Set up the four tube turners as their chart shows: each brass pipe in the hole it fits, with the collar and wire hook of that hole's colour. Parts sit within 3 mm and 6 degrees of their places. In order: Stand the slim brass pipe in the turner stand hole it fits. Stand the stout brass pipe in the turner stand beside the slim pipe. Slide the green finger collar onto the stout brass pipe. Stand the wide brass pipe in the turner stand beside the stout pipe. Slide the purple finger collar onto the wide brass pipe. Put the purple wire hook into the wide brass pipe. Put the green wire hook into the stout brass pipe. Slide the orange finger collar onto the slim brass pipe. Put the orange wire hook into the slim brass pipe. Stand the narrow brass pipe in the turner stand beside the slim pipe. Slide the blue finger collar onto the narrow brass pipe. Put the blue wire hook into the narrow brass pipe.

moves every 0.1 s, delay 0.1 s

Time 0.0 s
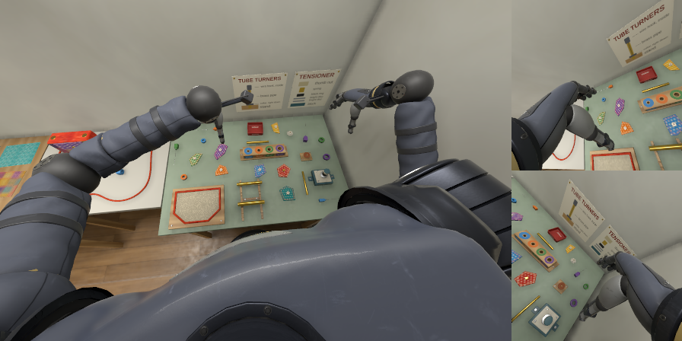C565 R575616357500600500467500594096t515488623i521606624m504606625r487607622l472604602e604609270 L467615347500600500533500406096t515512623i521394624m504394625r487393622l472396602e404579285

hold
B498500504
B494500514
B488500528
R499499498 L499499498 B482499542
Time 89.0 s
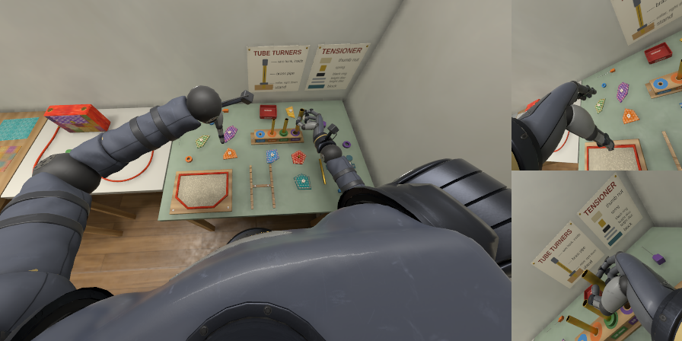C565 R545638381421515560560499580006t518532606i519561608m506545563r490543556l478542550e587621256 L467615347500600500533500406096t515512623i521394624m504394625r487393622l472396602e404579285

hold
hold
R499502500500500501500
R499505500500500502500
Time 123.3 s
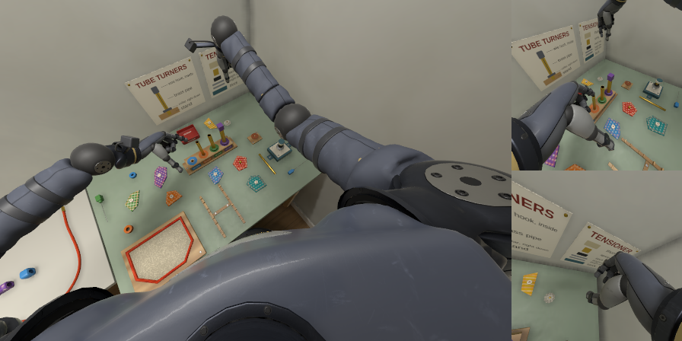C565 R470612410502600502478499598020t515523624i515571626m506543574r490540566l478539559e523586325 L438621324556583502504499400069t515511623i515398625m506457575r490460567l479461561e368577231

R512503483 L489504497498494501500t500487501i500511500l500500499
R516504476500498501500e526523494 L486506496497491502500i500509499
R522506468499498501500e542523495 L481508495495488502500i500512500
R527507461499497500500e553521496 L476509494494485503500t500497498i500512500
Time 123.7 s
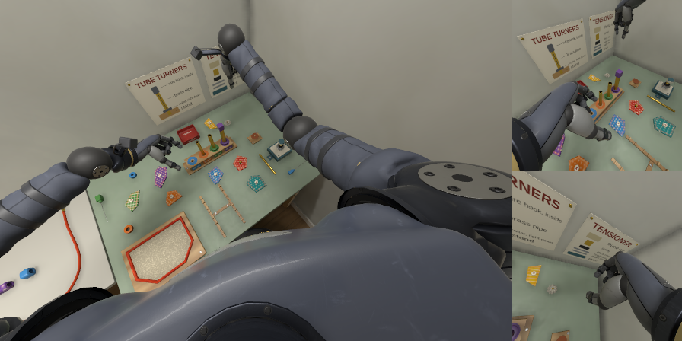C565 R476614402502600502476498597020t515523624i515571626m506543574r490540566l478539559e530594323 L433624323554584504514496401046t515496626i515415625m506457575r490460566l479461560e368577229

R529509455499496500500e552523489 L473511493493483504500t500493499i500512500
R530510453498496501500e545524482 L471512492493483504500t500490500i500510500
R530509454498496501500 L470512492493483503500t500489500i500505500
R529508456 L470512492493482503500t500489500i500504500
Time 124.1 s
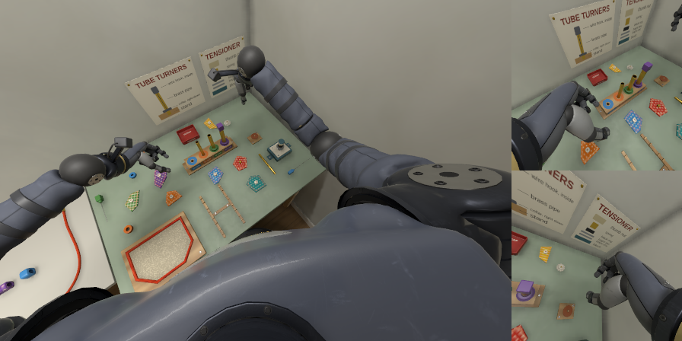C565 R488618383501600502472499596020t515523624i515571626m506543574r490540566l478539559e551604318 L420629320549587508539487409031t515489625i515430625m506457575r490460566l479461560e366575224

R525507462499497500500 L471512493493482504500t500490500
R521507469498497500500 L472511494493483504500t500496500
R516505478 L471512493493483504500t501488498i502514497m500500498r500499498l500500498
R510503485499499500500 L471513493493482504500t500495500i500501500m500499500r500499500l501500500
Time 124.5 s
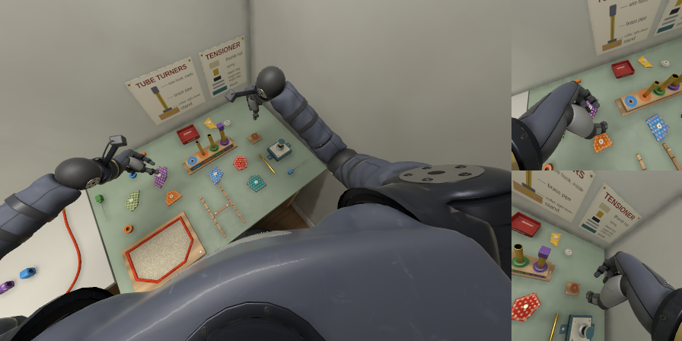C565 R498621368500600500468500595020t515523624i515571626m506543574r490540566l478539559e565611308 L407634318542590511562481424020t515479625i515432625m506457574r490460566l479461560e366575221

R504501492 L470512493493482504500t500489498i501510498m500500499r500500499l500500499
L471512493493483503500t499501500i498493501m500500501r500500501l500500501
L471512494493483503500i499495501
L471512494493483504500
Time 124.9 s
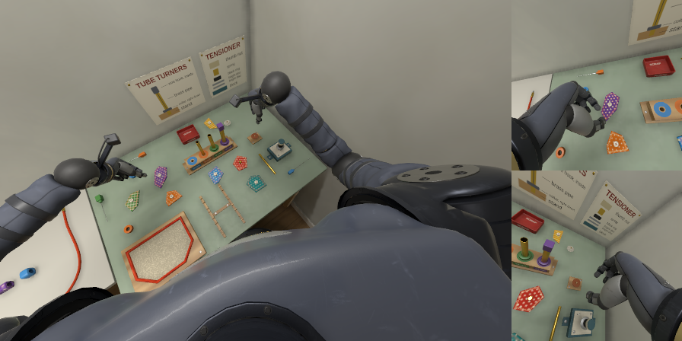C565 R500621365500600500467500594020t515523624i515571626m506543574r490540566l478539559e568612305 L394639314534593512580478445009t515471623i516437625m506457574r490460566l478461559e367575221

L471512494493482504500t500502501
L471512493493482504500e501502508
L471512493493483504500
L471511494493483503500
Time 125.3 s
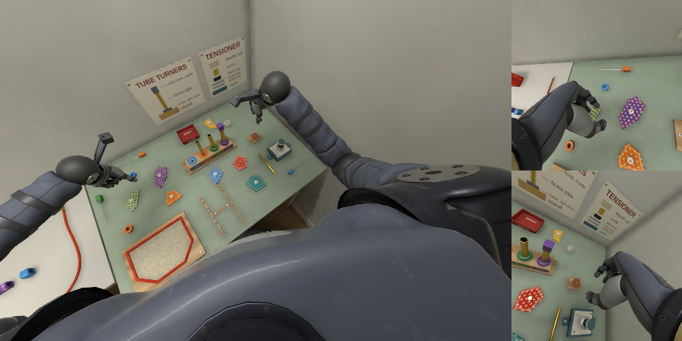C565 R500621365500600500467500594020t515523624i515571626m506543574r490540566l478539559e568612305 L381644312526596510593478470015t515474624i515433626m506457574r490460566l478461560e367577223

L472512494493483503500
L471512493493482504500
L471512494493482504500
L471512494493483504500
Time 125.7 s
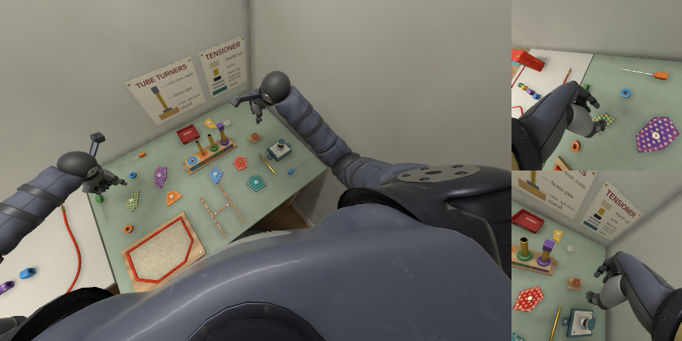C565 R500621365500600500467500594020t515523624i515571626m506543574r490540566l478539559e568612305 L368650309519598506598481498015t515474624i515433626m506457574r490460566l478461560e369579227

L471512494493483503500
L471512494493482503500
L471512494493482504500
L471512494493483504500
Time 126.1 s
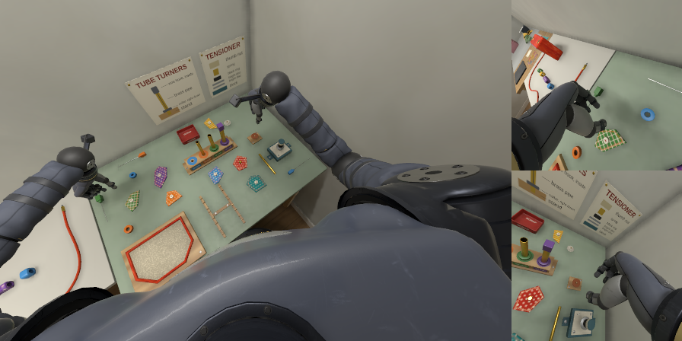C565 R500621365500600500467500594020t515523624i515571626m506543574r490540566l478539559e568612305 L355655306514599500596486526015t515474624i515433626m506457574r490460566l478461560e371583233

L471511494493484504500
L472511494493484504500e509504524
L477510495494486503500e509502524
L481508497495488502500
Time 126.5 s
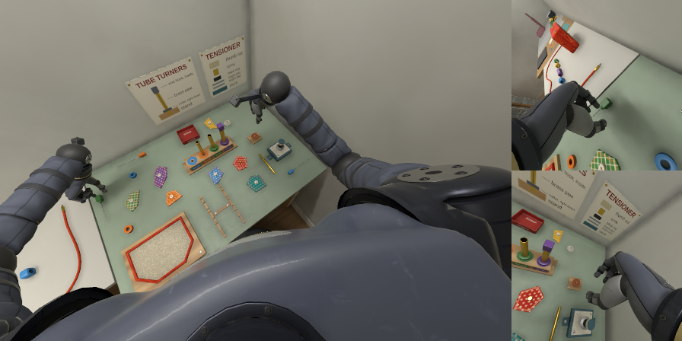C565 R500621365500600500467500594020t515523624i515571626m506543574r490540566l478539559e568612305 L343660303510599492587495549015t515474624i515433626m506457574r490460566l478461560e375586242

L486506497497491502500
L491503498498495502500
R501500499 L495501499499498501500
hold
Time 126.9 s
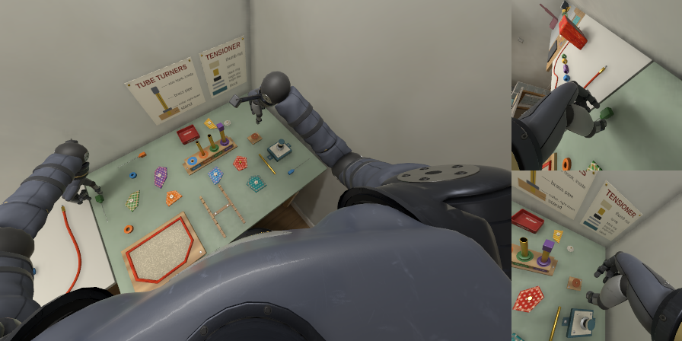C565 R500621365500600500467500594020t515523624i515571626m506543574r490540566l478539559e568612305 L337663302509599489581499559015t515474624i515433626m506457574r490460566l478461560e378587250

hold
L500500499
hold
L500504499
L499509500
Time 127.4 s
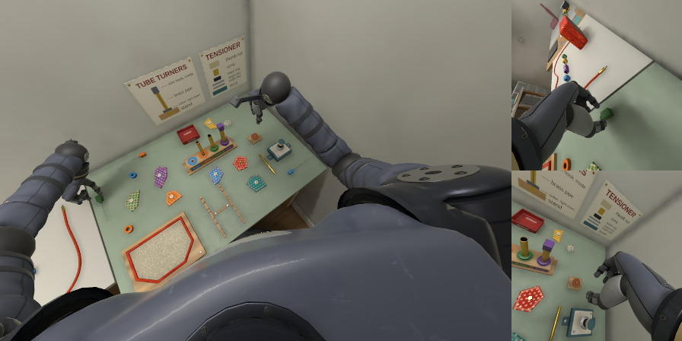C565 R500621365500600500467500594020t515523624i515571626m506543574r490540566l478539559e568612305 L337663302509599489581500559015t515474624i515433626m506457574r490460566l478461560e378587250

L499514499
L500517499500500501500
L500514499
L500509500
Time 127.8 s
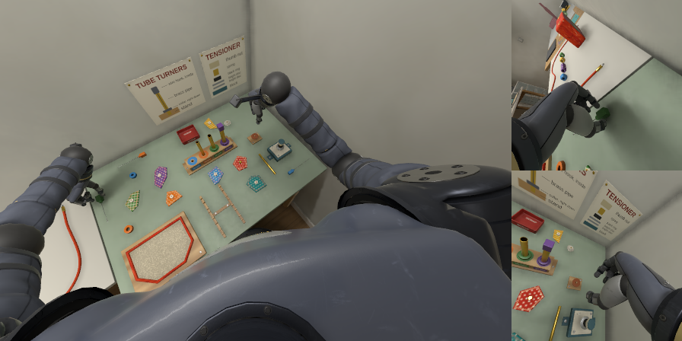C565 R500621365500600500467500594020t515523624i515571626m506543574r490540566l478539559e568612305 L337668301508599489581500559015t515474624i515433626m506457574r490460566l478461560e380589252

hold
L500501500
Lt500496500i500503500
Lt500494500i500505500
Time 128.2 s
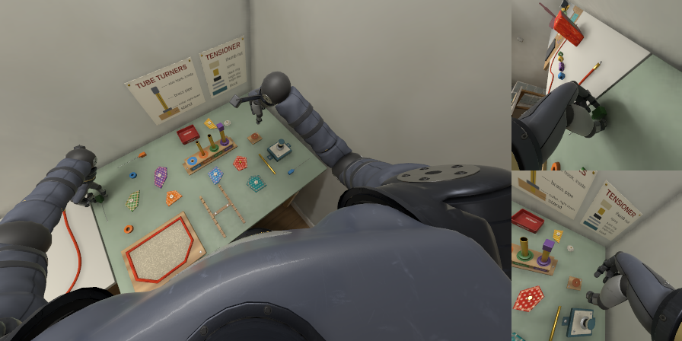C565 R500621365500600500467500594020t515523624i515571626m506543574r490540566l478539559e568612305 L337671301508599489581500559015t515474625i515433626m506457574r490460566l478461560e382590253

Lt500494500i500506500
Lt500495500i500507500
Lt500495500i501507500
Lt500498499i501504499
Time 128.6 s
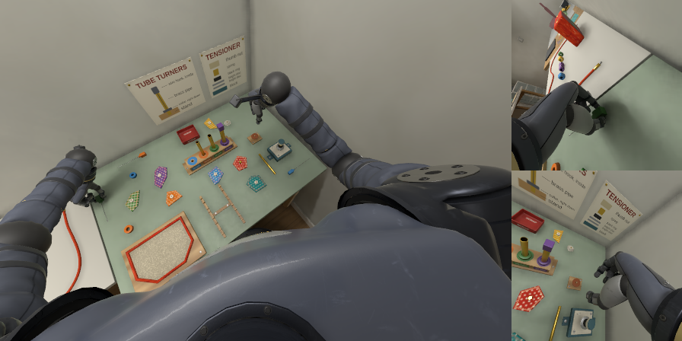C565 R500621365500600500467500594020t515523624i515571626m506543574r490540566l478539559e568612305 L336670301508599489581501559007t515469625i515437626m506457574r490460566l478461560e382590253

Lt500494498i501508497m500500498r500500499l501500499
Lt501489496i502512495m500500497r500500497l501500497
Lt501488496i502512496
L500499500t501487496m500500497r500500497l501500497
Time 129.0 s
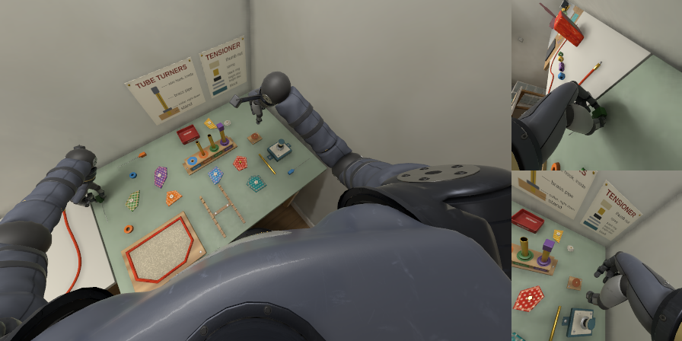C565 R500621365500600500467500594020t515523624i515571626m506543574r490540566l478539559e568612305 L337671301508599489581500559006t515468624i515439626m506456573r490460565l479461559e382590253

L500496500m500500497r500500497l501500497
L500490500t501488497m500500497
L500483500m500500497r500500497l500500498
L500482500m500500497r500499497l500500498
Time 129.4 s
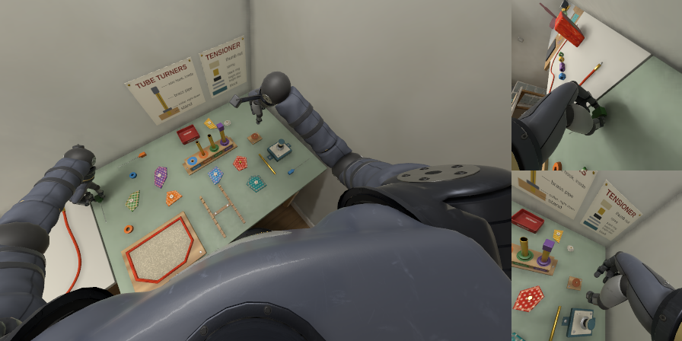C565 R500621364500600500467500594020t515523624i515571626m506543574r490540566l478539559e568612305 L337669301508599489581500559005t515468624i516439626m506456569r490460561l479461555e381589252

L500486500
L500492500m500500497r500499497l500499498
hold
hold
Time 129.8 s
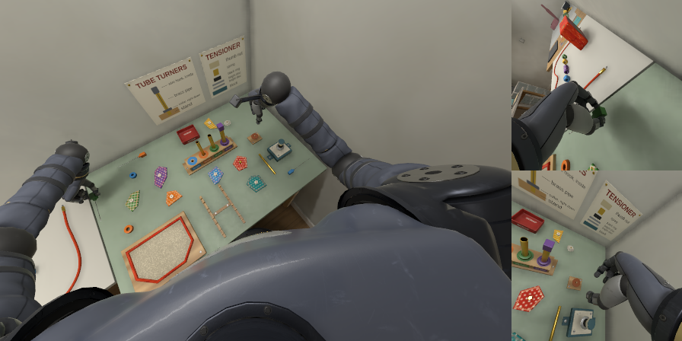C565 R500621365500600500467500594020t515523624i515571626m506543574r490540566l478539559e568612305 L337663301508599489581500559005t515468624i516439626m506456566r490459558l479461553e378587250

Lt502488496m500499498r500499499l500499499
L501500500
L503498501501501499500
R500500500 L506496502502502499500r499499499l500499499
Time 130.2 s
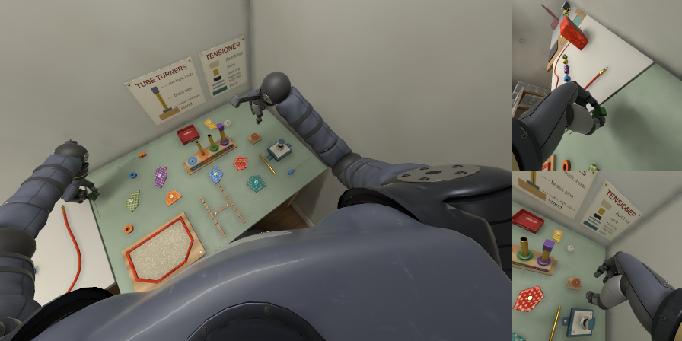C565 R500621365500600500467500594020t515523624i515571626m506543574r490540566l478539559e568612305 L337663301508599489581500559006t515467624i516438626m507455563r490458557l478459551e378587250

L511493505504504498500
L516490508507506497500
L521486509509509496500e488492479
L526483511511511495500
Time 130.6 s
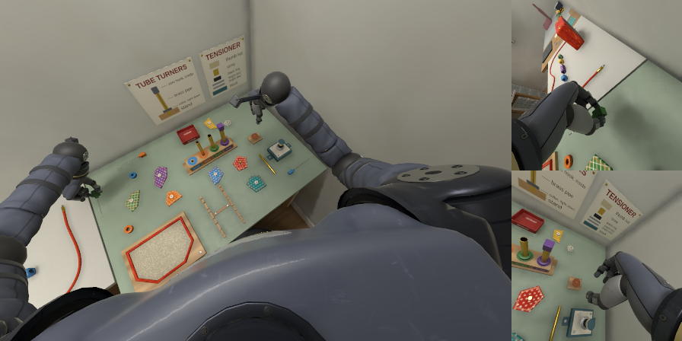C565 R500621365500600500467500594020t515523624i515571626m506543574r490540566l478539559e568612305 L341660304510599495584494554006t516467624i516438626m507455563r490458556l478458550e376586245

L529481513512512494500
L530481514513512493500
L531480514513512493500
L531480514513513494500
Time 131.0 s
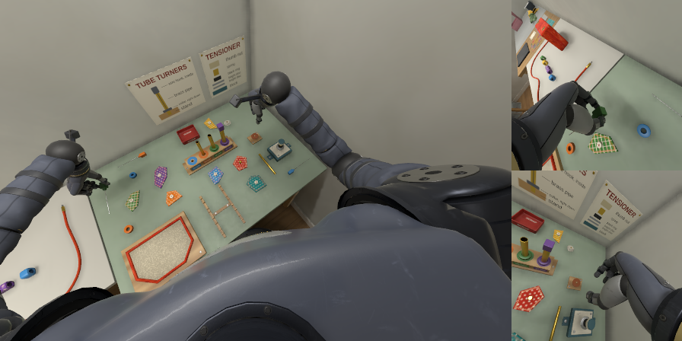C565 R500621365500600500467500594020t515523624i515571626m506543574r490540566l478539559e568612305 L354652310519598509591479536006t516467624i516438626m507455563r490458556l478458550e371583235

L530480515513513494500
L530481515513513493500
L530481515513513493500
L530481515513512494500e495491489
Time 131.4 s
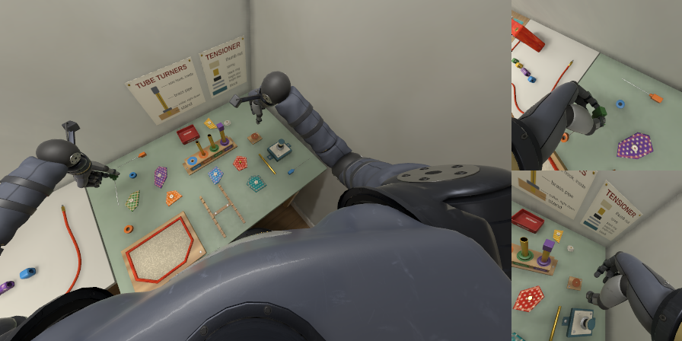C565 R500621365500600500467500594020t515523624i515571626m506543574r490540566l478539559e568612305 L367643317531592523593466513006t516467624i516438626m507455563r490458556l478458550e369581229

L530481514513512494500e496493491
L530481515514513494500e498496491
L531481515513513493500
L530481515513513493500
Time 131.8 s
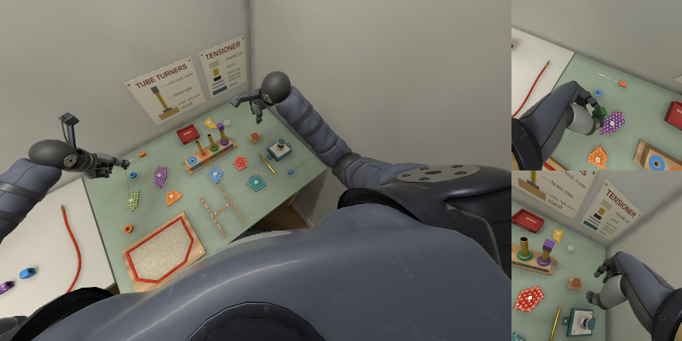C565 R500621365500600500467500594020t515523624i515571626m506543574r490540566l478539559e568612305 L381635323544583533590458488006t516467624i516438626m507455563r490458556l478458550e368578225

L530482515513513494500
L530482515513512494500
L530481516514512494500
L530481516514513494500
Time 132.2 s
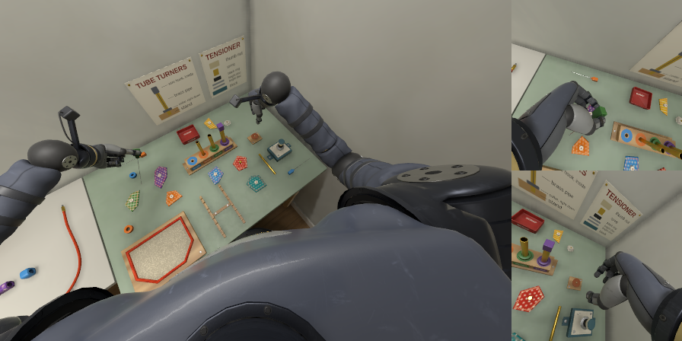C565 R500621365500600500467500594020t515523624i515571626m506543574r490540566l478539559e568612305 L395626330558572539581454463006t516467624i516438626m507455563r490458556l478458550e368579224

L531481516513513494500
L530481516513513494500
L530482516513513494500
L530482516513512493500
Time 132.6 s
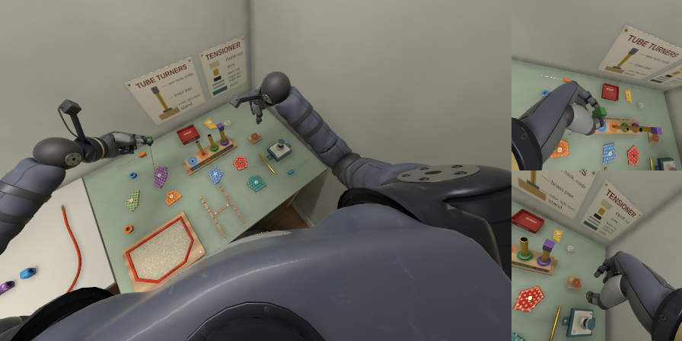C565 R500621365500600500467500594020t515523624i515571626m506543574r490540566l478539559e568612305 L409618337571558539568458440006t516467624i516438626m507455563r490458556l478458550e369581225

L530481516513512493500e504507513
L531481517513513494500e505507515
L531483517513513494500e507509517
L531486517513512494500
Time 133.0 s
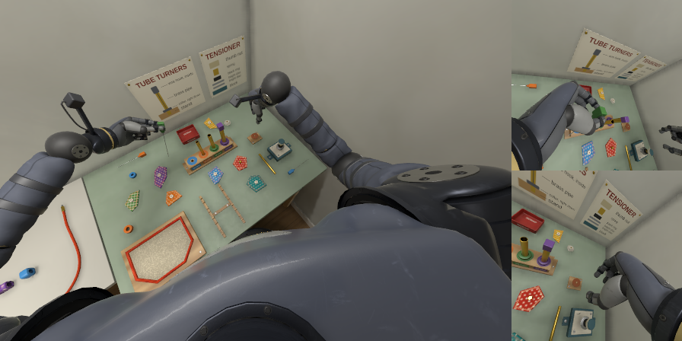C565 R500621365500600500467500594020t515523624i515571626m506543574r490540566l478539559e568612305 L422609344583544534550465421006t516467624i516438626m507455563r490458556l478458550e371584231

L531491517513512494500
L531495517514513494500
L531502517513512494500
L530507517512511494500
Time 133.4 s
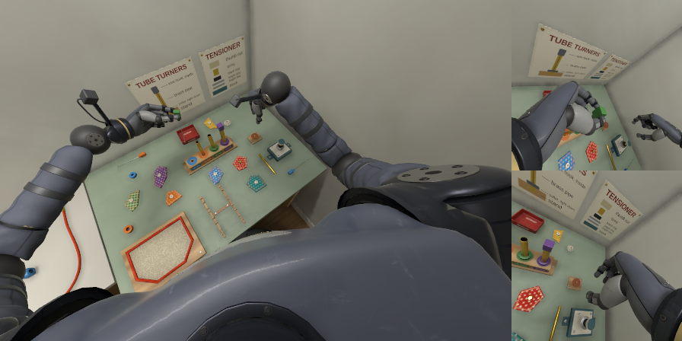C565 R500621365500600500467500594020t515523624i515571626m506543574r490540566l478539559e568612305 L436604351592530524531479407006t516467624i516438626m507455563r490458556l478458550e377591240

L527510515511510495500
L522510512510509497500
L516508508507506498500
L511505505504504498500
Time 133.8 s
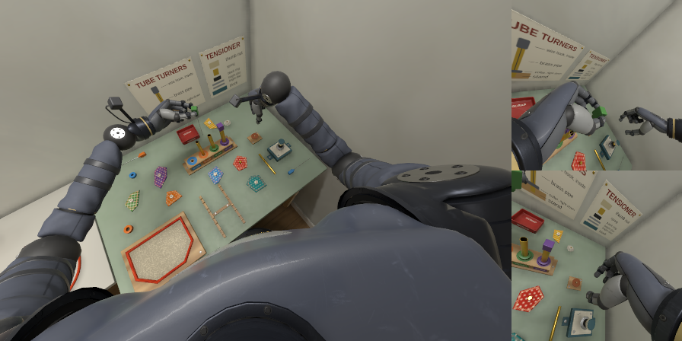C565 R500621364500600500467500594020t515523624i515571626m506543574r490540566l478539559e568612305 L448607357597520513515492401006t516467624i516438626m507455563r490458556l478458550e390603248

L506503502502502499500
hold
hold
L499501499501500500500t502489497r500499500
